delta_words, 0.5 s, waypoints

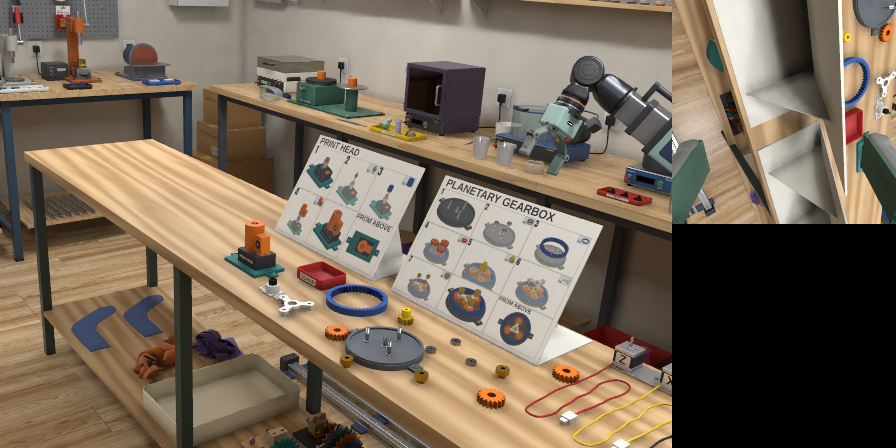R 473 387 1630, -43 87 -24, -75 -49 -43, 96. Base. Camera 707, 2 32 95, 100 -5 0

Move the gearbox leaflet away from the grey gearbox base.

R right 0 tipaway 0 B500500577
